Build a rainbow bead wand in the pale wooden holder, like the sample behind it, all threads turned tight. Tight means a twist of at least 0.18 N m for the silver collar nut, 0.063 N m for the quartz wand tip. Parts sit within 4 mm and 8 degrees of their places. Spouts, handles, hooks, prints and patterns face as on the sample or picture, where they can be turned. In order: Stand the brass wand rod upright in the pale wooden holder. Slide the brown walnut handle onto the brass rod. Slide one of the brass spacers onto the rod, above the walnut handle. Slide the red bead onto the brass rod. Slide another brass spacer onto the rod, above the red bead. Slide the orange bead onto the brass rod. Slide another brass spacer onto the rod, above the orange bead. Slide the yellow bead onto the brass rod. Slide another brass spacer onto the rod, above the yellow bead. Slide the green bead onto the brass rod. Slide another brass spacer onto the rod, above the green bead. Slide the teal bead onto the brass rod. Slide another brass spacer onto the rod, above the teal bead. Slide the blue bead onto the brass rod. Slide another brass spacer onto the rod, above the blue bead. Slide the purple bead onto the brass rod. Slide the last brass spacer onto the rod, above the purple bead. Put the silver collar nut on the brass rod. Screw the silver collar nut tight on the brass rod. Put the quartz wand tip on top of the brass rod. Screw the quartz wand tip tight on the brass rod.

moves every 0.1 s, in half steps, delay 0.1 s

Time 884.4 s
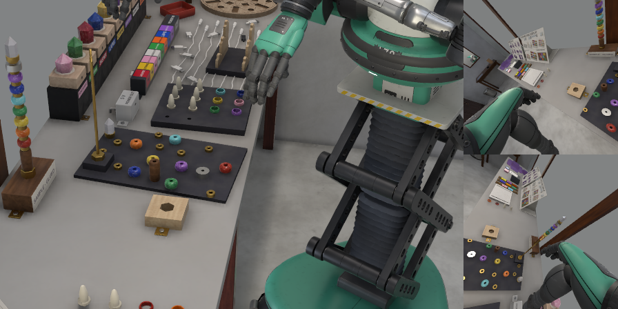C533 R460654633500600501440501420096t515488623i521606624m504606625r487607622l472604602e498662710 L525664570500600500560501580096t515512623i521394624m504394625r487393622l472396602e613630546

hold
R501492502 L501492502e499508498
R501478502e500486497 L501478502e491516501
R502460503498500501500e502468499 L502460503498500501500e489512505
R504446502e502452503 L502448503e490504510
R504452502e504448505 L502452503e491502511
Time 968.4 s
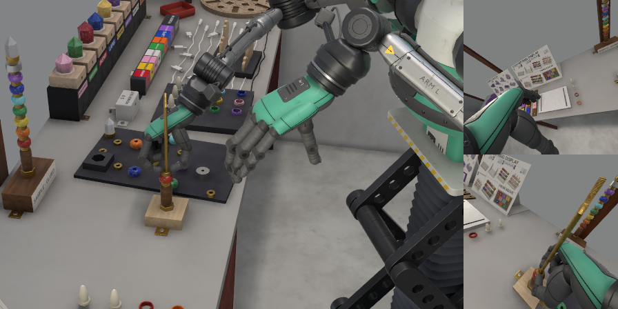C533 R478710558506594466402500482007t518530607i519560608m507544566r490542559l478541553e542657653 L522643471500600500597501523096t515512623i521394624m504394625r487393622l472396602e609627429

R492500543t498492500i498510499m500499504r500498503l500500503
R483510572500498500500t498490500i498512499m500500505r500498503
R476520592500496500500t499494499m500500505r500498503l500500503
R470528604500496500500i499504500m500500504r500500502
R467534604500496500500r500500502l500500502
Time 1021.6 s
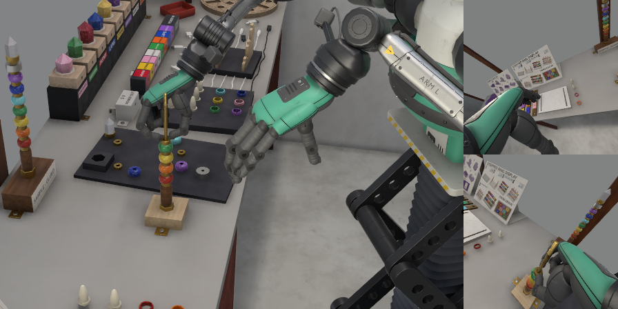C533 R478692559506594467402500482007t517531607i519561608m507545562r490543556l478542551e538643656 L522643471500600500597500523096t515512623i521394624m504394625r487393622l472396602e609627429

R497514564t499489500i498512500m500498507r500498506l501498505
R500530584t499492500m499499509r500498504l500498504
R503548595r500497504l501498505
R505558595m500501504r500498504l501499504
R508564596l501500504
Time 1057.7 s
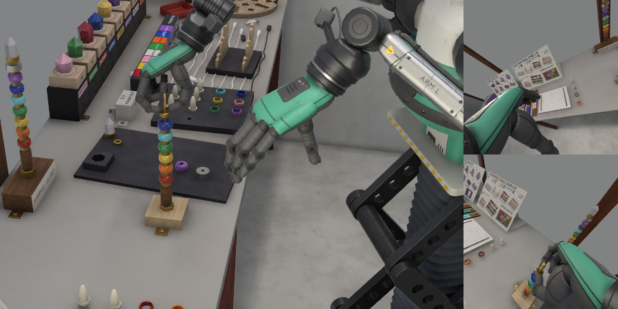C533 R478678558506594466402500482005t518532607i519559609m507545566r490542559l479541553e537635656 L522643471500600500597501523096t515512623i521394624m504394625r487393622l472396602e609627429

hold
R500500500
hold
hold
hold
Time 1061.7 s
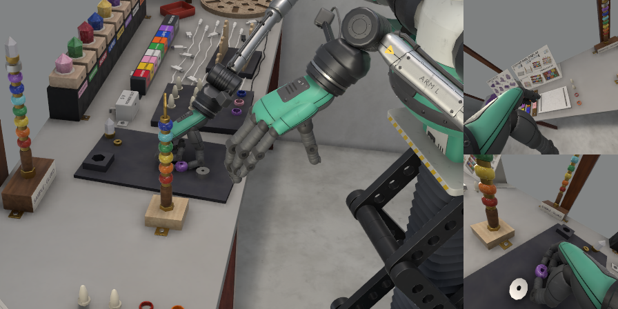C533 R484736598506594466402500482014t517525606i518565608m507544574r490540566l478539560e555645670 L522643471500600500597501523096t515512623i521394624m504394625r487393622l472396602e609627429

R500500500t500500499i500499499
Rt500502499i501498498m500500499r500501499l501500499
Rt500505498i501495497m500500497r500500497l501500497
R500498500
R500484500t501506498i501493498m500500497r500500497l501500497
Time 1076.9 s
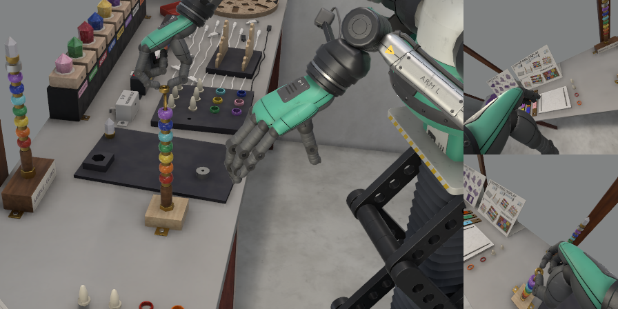C533 R477665558506594466402500482005t517532607i518559609m507544567r490542559l479541553e537631656 L522643471500600500597501523096t515512623i521394624m504394625r487393622l472396602e609627429

R502524499
R500532500
R501534502
R501532502
R500518500
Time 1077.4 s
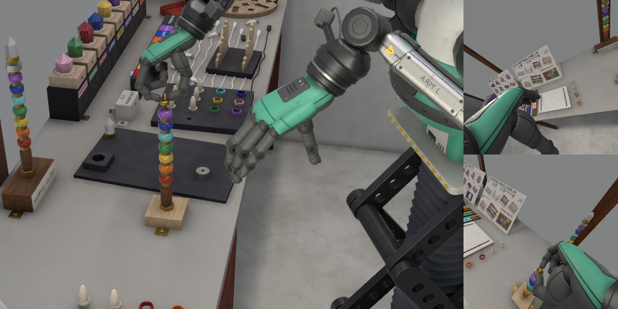C533 R478672558506594466402500482005t517532607i518559609m507544567r490542559l479541553e537634656 L522643471500600500597501523096t515512623i521394624m504394625r487393622l472396602e609627429

R500508500
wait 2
Rt500501499i501497499
R498498501t500500501i500499500
R498498504t500499500i500501500
R499498508t500498500i500502500
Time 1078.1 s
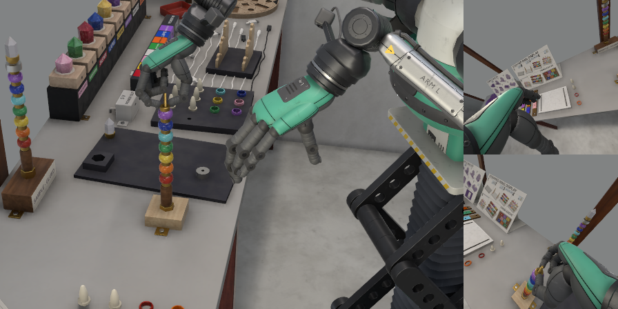C533 R478674558506594466402500482005t517532607i518559609m507544567r490542559l479541553e537635656 L522643471500600500597501523096t515512623i521394624m504394625r487393622l472396602e609627429

R498498521t500497500i500503500
R498502534t500495501i499507500m500500502r500500502l500500501
R503522548504500499500t499491499i498511499m500500505l500498503
R511550556508500501500t499490500i498511499m500500506
R522576551514500502500t499494500r500500502l501499503
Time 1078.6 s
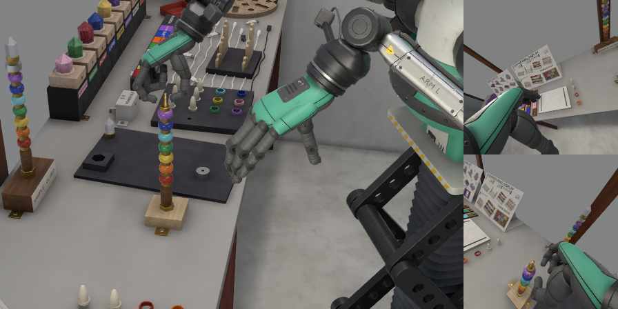C533 R477675565506594467402500482015t517525607i517567608m507544569r490542560l479540555e541635660 L522643471500600500597501523096t515512623i521394624m504394625r487393622l472396602e609627429

R531588542517500503500t500498500m499500503
R533594538518500501500i500501500r500500502l500500502e519512516
R532594536517500503500r500500502e517512513
R532594536518500504500l500500502e514516509
R532594536520500503500r500500502
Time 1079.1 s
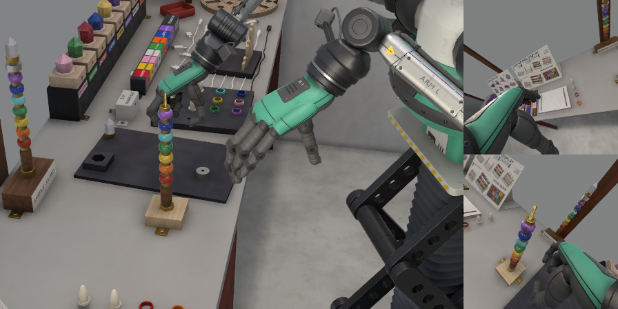C533 R484698577504598481402500482024t517519607i516574608m506543574r490541563l479539558e547638666 L522643471500600500597500523096t515512623i521394624m504394625r487393622l472396602e609627429

R534596537518500501500
R534594537517500503500r500499501
R534590540517500503500
R534580540514500502500r500499501
R530558535508500501500
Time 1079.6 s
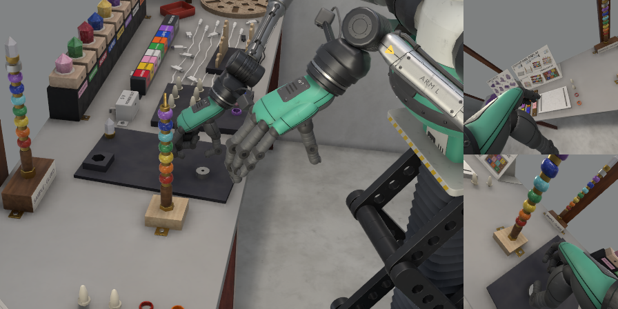C533 R493724589501600498402500482024t517519607i516574608m506543574r490541565l479539560e551645667 L522642471500600500597501523096t515512623i521394624m504394625r487393622l472396602e609627429

R522532526
R512514513
R504504505
R500500500
hold
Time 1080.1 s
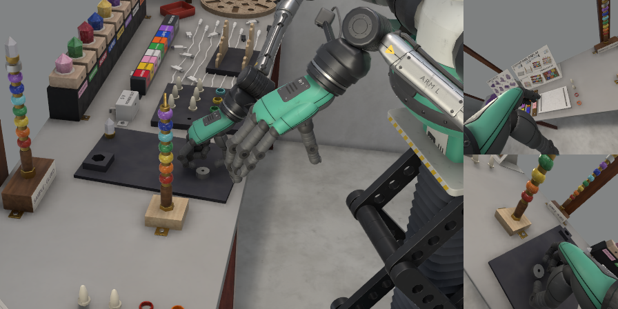C533 R497731593500600500402500482024t517519607i516574608m506543574r490540566l479539560e553645669 L522642471500600500597501523096t515512623i521394624m504394625r487393622l472396602e609627429

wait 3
R497512500500506500500t500504500i500495500
R493524498500510500500
R494526499i501495500
R496518501t501503500i501495500
R498510501i501495500
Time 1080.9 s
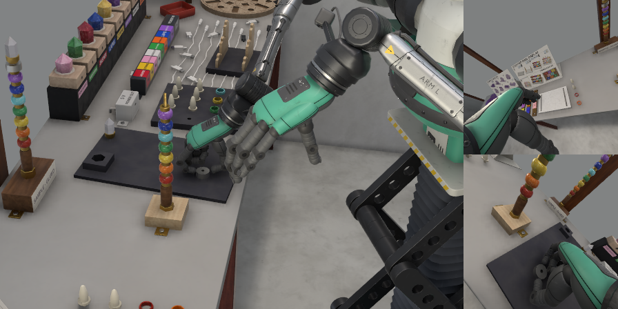C533 R496735593500600500401500486018t517523607i517569608m506543574r490540566l479539560e552648667 L522643471500600500597501523096t515512623i521394624m504394625r487393622l472396602e609627429

Rt500503499i500495500
Rt500499499i500499499
Rt499501499i500498499m500500499r500500499l500500499
Rt500504499i501496498m501500497r500500497l501500497
R500496500t500506498i501495498
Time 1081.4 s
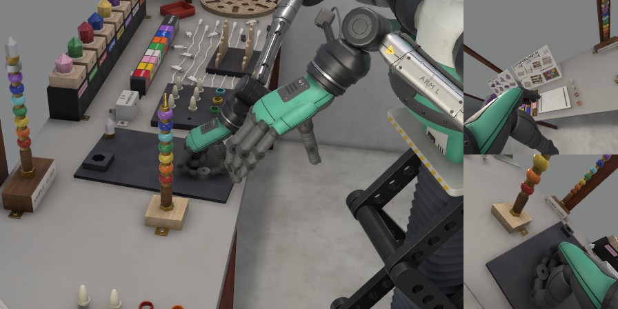C533 R496736593500600500401500486014t517525606i518565607m506543573r490540565l479539559e552648667 L522643471500600500597501523096t515512623i521394624m504394625r487393622l472396602e609627429

R500484500m500500497r500500497l501501497
R500466500t501506498i501493497m500500497r500500497l501500497
R499438498m500500497l500500498e505472511
R496416495t500505498m500500497r500500497l500500498e507466512
R489404488e501466509
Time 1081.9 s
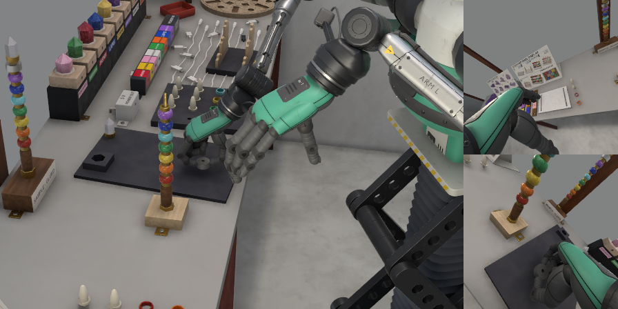C533 R495727593500600500401500487013t518526607i518566608m506544568r491540561l479539555e553645668 L522642471500600500597501523096t515512623i521394624m504394625r487393622l472396602e609627429

R485404483m500500497r500501497l500501498
R483416480500490500500
R483432480500478500500m500500497r499501498l500501498
R480442480500468500500
R479446478500464500500
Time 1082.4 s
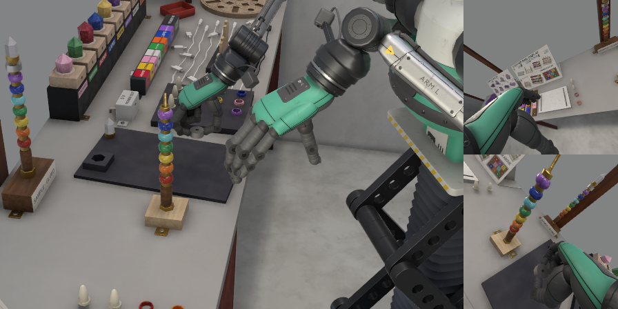C533 R491704588500600500404500473013t518526607i518566608m506544564r490541557l479540552e553638670 L522643471500600500597501523096t515512623i521394624m504394625r487393622l472396602e609627429

R478450477500464500500m500501499r500501499l500501499
R476452473500464500500
R474454472500462500500
R473456470500462500500
R472456468500464500500
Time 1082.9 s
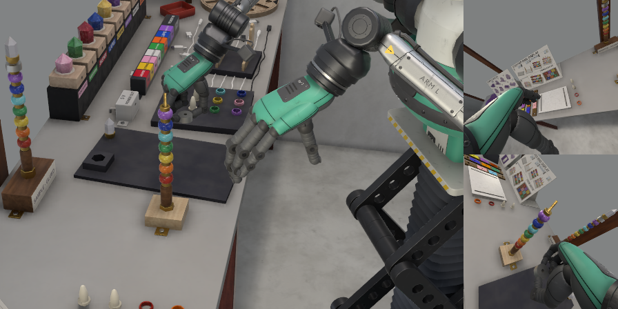C533 R485692581500600500418500443014t518526607i518566608m506545563r490542556l478541551e549635667 L522643471500600500597501523096t515512623i521394624m504394625r487393622l472396602e609627429

R472458468500464500500
R472458468498464501500
R473458470500464500500e467486472
R472458471500464500500
R470458470501464502500
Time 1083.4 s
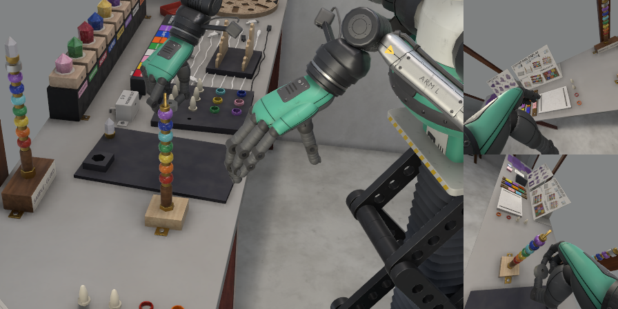C533 R478681573501600500440500420014t518526607i518566608m506545563r490542556l478541551e541633661 L522643471500600500597501523096t515512623i521394624m504394625r487393622l472396602e609627429

R472458468498464501500
R473458470500462500500
R473458470500462500500
R474458467501464502500
R484456465500466503500
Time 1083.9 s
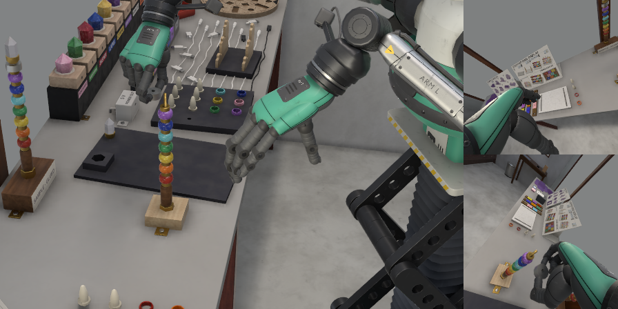C533 R471672565501600500466500406014t518526607i518566608m506545563r490542556l478541551e534632652 L522643471500600499597501523096t515512623i521394624m504394625r487393622l472396602e609627429

R497456465498472501500
R514468475500482500500
R522480486
R520490493
hold
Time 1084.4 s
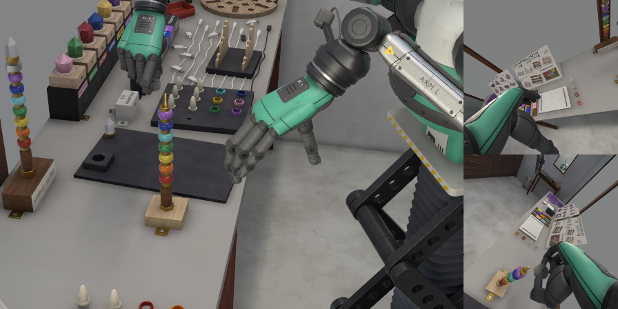C533 R473664559500600500483500401014t518526607i518566608m506545563r490542556l478541551e529630644 L522643471500600500597501523096t515512623i521394624m504394625r487393622l472396602e609627429

hold
hold
hold
hold
hold
R512500499
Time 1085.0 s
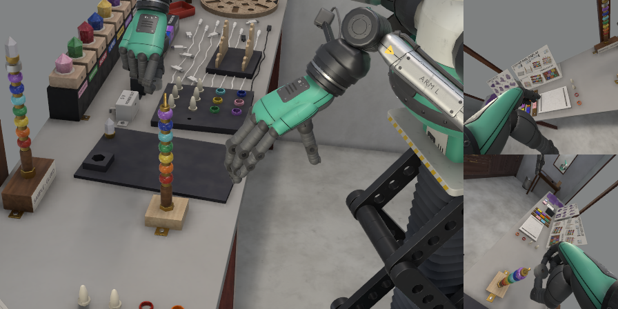C533 R473664559500600500483500401014t518526607i518566608m506545563r490542556l478541551e529630644 L522643471500600500597501523096t515512623i521394624m504394625r487393622l472396602e609627429

R522500496
R524502495
R519504496
R510508497
R504510499e502496503
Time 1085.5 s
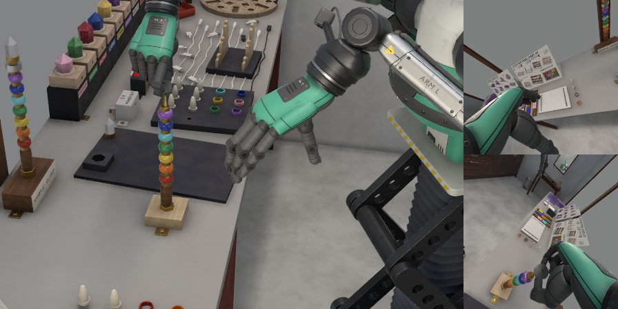C533 R478664558500600500483500401014t518526607i518566608m506545563r490542556l478541551e530631646 L522643471500600500597501523096t515512623i521394624m504394625r487393622l472396602e609627429

R500514500
R500514500
R500520500
R500518500
R500520500
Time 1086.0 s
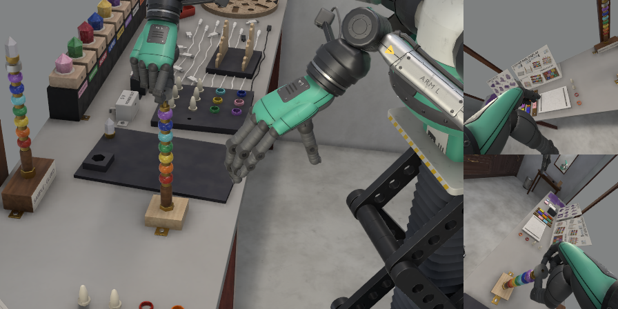C533 R478669558500600500483500401014t518526607i518566608m506545563r490542556l478541551e530631647 L522643471500600500597500523096t515512623i521394624m504394625r487393622l472396602e609627429

R500518500
R500512500
R500506500
hold
hold
hold
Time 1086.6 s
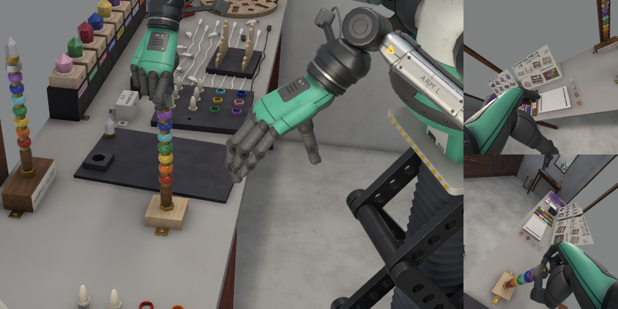C533 R478672558500600500483500401014t518526607i518566608m506545563r490542556l478541551e531632647 L522642471499600500597501523096t515512623i521394624m504394625r487393622l472396602e609627429

R500502500500516500500t499508497i502489496r500501500
R501502502500536500500t499511496i502486494
R501502502500564500500
R501502502499586498500t501511495
R503504500499600498500
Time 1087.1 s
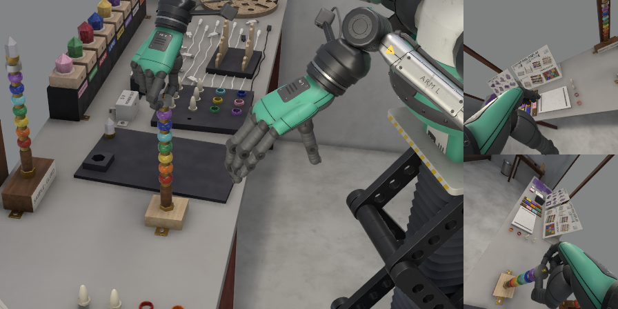C533 R478672558500600500445500416014t516526607i517566608m506545563r490543556l478541551e533631651 L522642471500600500597501523096t515512623i521394624m504394625r487393622l472396602e609627429

R501504502500604500500
R500502500500606500500
R500502500500610500500
R502502499500614500500e458492426
R502504499500616500500
